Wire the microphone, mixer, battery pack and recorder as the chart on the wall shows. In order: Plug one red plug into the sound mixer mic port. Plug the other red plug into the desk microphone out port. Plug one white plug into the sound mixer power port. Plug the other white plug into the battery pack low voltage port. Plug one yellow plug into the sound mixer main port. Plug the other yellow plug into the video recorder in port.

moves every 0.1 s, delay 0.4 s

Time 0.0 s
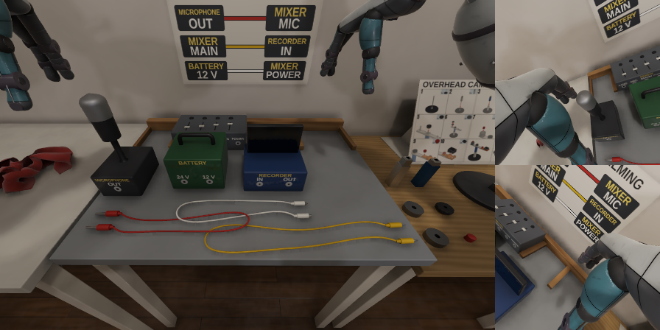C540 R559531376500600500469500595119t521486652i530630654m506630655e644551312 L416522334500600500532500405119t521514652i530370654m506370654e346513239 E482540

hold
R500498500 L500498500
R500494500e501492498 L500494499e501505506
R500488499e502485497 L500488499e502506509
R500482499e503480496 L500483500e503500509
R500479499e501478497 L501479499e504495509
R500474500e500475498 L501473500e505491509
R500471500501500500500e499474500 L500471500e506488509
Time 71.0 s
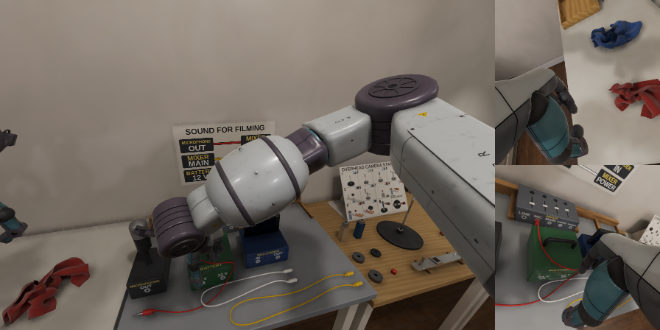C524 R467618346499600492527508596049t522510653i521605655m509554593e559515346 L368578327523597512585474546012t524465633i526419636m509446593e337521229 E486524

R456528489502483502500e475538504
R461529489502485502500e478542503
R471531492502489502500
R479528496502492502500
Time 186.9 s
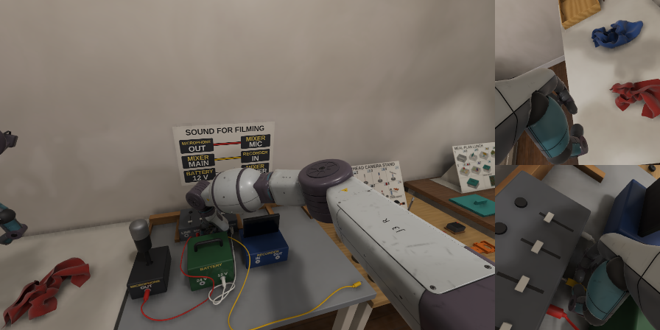C524 R459655412458590497589542515000t526545634i531569636m509556579e546555349 L369578327523597512585474546011t524464633i526420635m509446593e339511228 E486524

hold
hold
hold
hold
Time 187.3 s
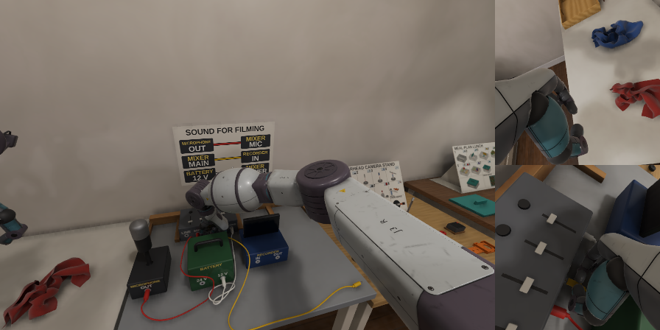C524 R459655413457590497589542514000t526545634i529569636m509556579e545556349 L369578327523597513585474546011t524464633i526420635m509446593e339511228 E486524

R500501504t505518491i503483489
R499501506500501500500t505519490i504482488
R498501507t505520490
R498500507i503481487
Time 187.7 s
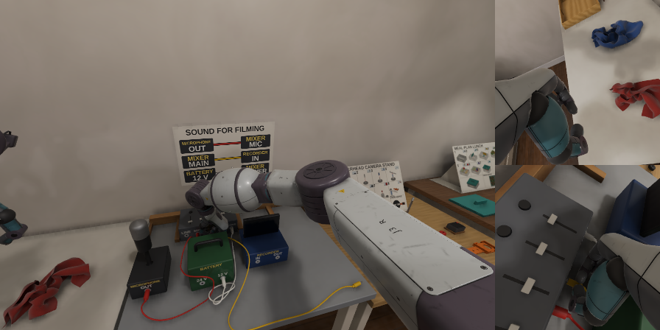C524 R459655413457590498590543513000t525544634i527569636m509556579e544556349 L369578327523597512585474546011t524464633i526420635m509446593e339511228 E486524

R498500508500501500500
R498501509
R498501509
Rt503519489i504481487
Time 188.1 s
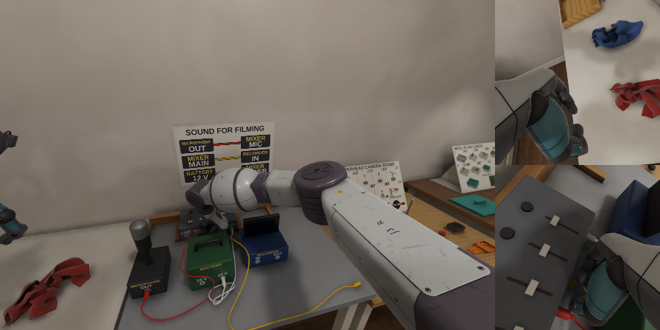C524 R458655415457590498590543513000t525545634i527569636m509556579e543556349 L369578327523597513585474546011t524464633i526420635m509446593e339511228 E486524

hold
hold
R499500503
hold
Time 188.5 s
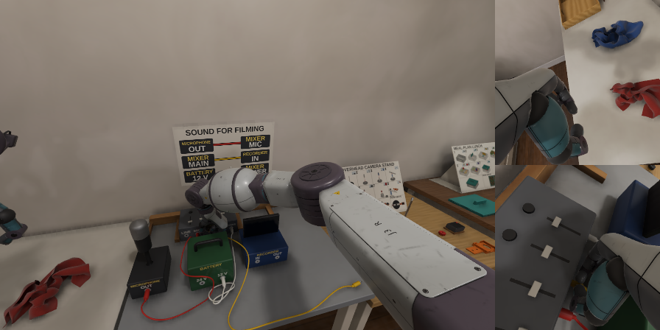C524 R458655416457590499590543512000t524545634i527569636m509556579e542557349 L369578327523597513585474546011t524464633i526420635m509446593e339511229 E486524

R500500501
R500500499
R501500496500499499500
R501500495500498499500
R501500495
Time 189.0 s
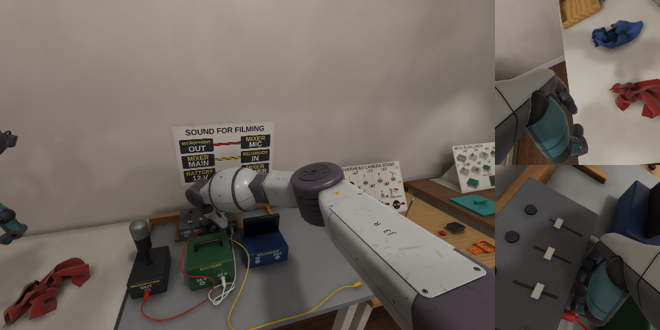C524 R458655416457590499590543512000t523545633i528569636m509556579e542557349 L369578327523597513585474546011t524464633i526420635m509446593e339511228 E486524

hold
hold
hold
R500500499
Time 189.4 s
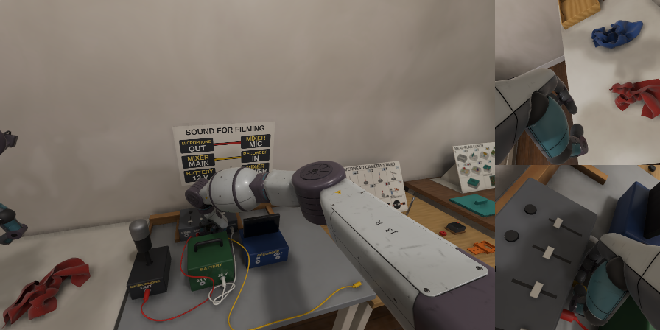C524 R458655415458591498590542513000t524545633i528569636m509556579e543556348 L369579327523597512585474546011t524464633i526420635m509446593e339511228 E486524

R499500501
R499500503
R499500505
R499500505
hold
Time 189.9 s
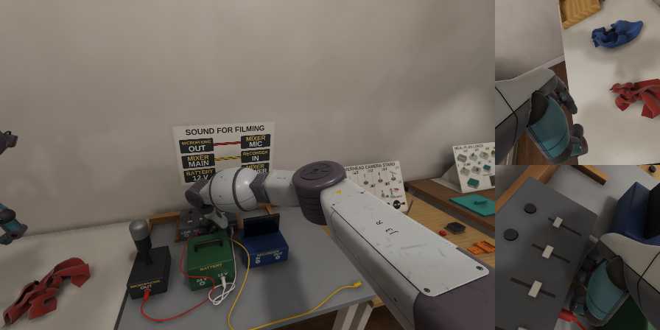C524 R458655415458591498590542514000t524545633i528569636m509556579e542556349 L369578327523597512585474546011t524464633i526420635m509446593e339511228 E486524

hold
hold
R499500502t503515492i502485491
R500500501t501505498i501495498
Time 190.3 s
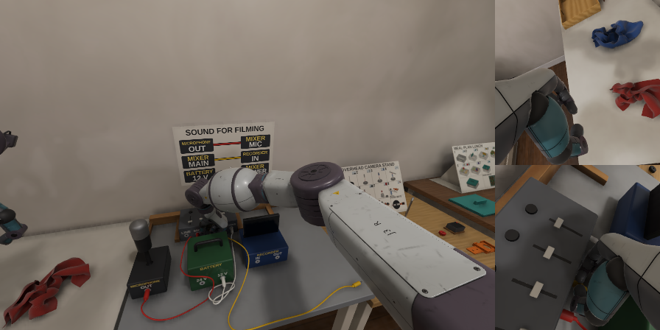C524 R458655416458591498590542514000t523545633i528569636m509556579e541557349 L369578327523597513585474546011t524464633i526420635m509446593e339511228 E486524

Rt500499500i499500500
R499500502i497501500
Rt500499500i499501500
Rt500499500i499501500
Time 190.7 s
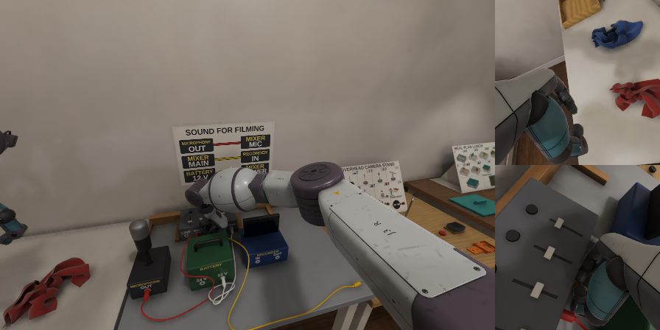C524 R458655416458591498590542513000t523545633i531569636m509556579e542557349 L369578327523597513585474546011t524464633i526420635m509446593e339511228 E486524

Rt500496500i499503500
Rt500492500i498509499m500499504
Rt501491500i498512498m500498508
Rt501495500i498508499m500498509
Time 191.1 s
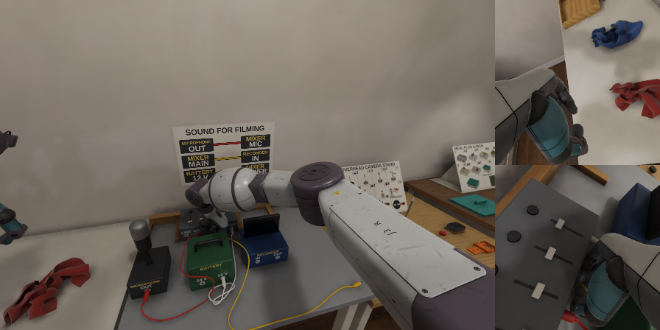C524 R458655416458591498590542514000t523544633i528570637m509556579e542557349 L369578327523597512585474546011t524464633i526420635m509446593e339511228 E486524

Rt501499500i499502500m500499509
Rm500500506
hold
Rm500501502
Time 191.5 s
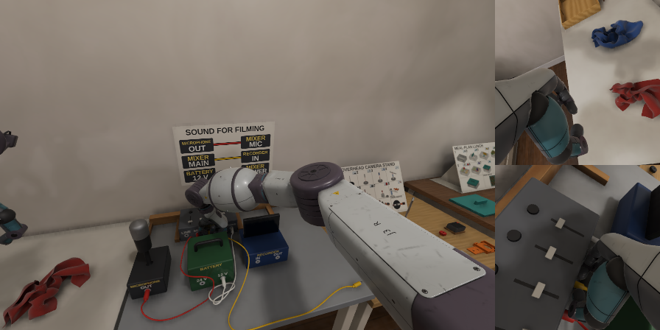C524 R458655416458591498590542514011t523536633i526580635m509554584e541557349 L369578327523597512585474546011t524464633i526420635m509446593e339511228 E486524

hold
hold
R505491498
R510481495
R516470494e523477504
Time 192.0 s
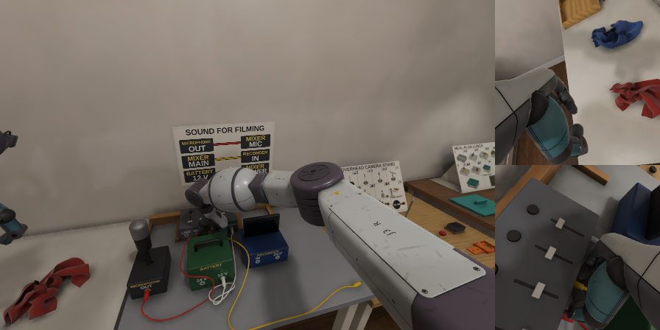C524 R458655416458591498590542514011t524536633i526580635m509554592e541557349 L369578327523597512585474546011t524464633i526420635m509446593e339511228 E486524

R520464493499500500500e526472503
R524458494499500499500
R525454495499500498500
R526453495499500497500
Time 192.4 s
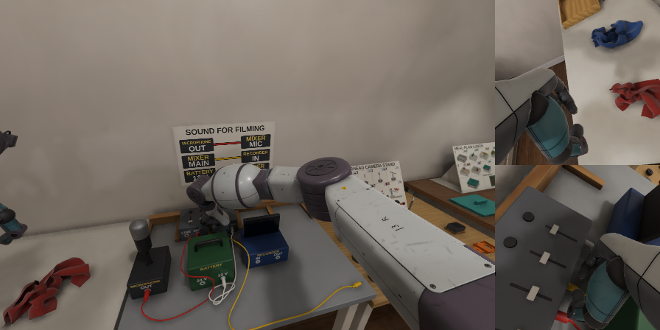C524 R462648415458591498590542514011t524536633i526580635m509555593e548551349 L369578327523597512585474546011t524464633i526420635m509446593e339511228 E486524

R527454495499501497500
R531458493
R535461491498501498500
R540465489498501497500
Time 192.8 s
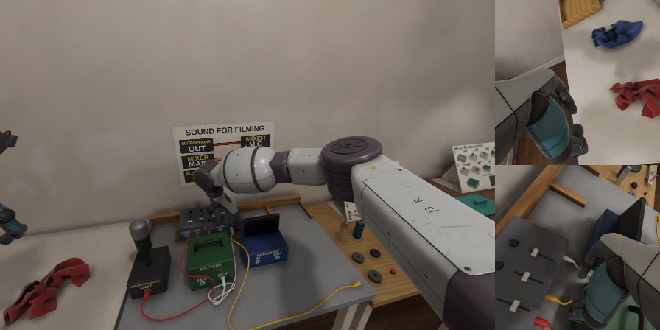C524 R471632413460591499591540513011t524536633i526580635m509555593e557542350 L369578327523597512585474546011t524464633i526420635m509446593e339511228 E486524

R542469487499501497500e537477490
R544473486499502497500
R546475485498502498500
R547479484498502498500
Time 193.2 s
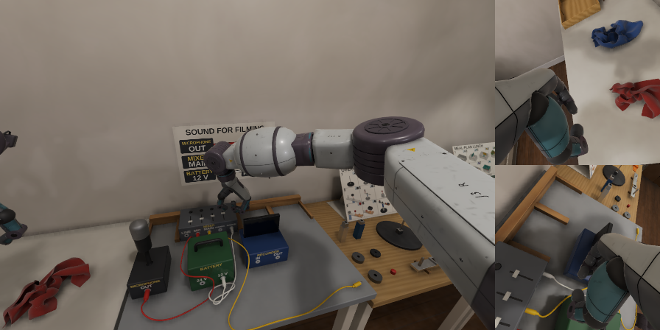C524 R487613408463593499592537511011t524536633i526580635m509555593e575528347 L369578327523597512585474546011t524464633i526420635m509446593e339511228 E486524

R548480484498502498500
R548482484498502497500e540490482
R549483484499502497500e540489480 Le501498501
R548484483499502498500e540491478
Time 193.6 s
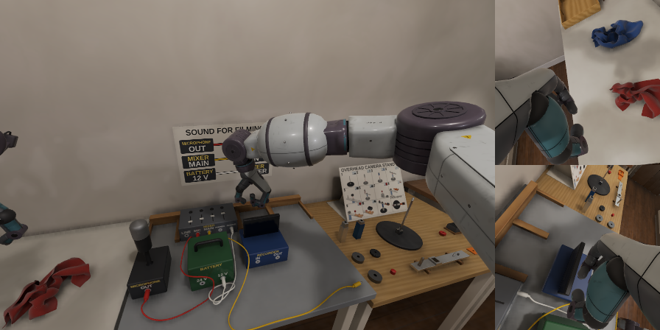C524 R506603402465594499593535508011t524536633i526580635m509555593e593522341 L369579327523597512585474546011t524464633i526420635m509446593e339511228 E486524

R548483483499502498500
R549485482498502498500
R549483483498503498500
R548483483499503498500
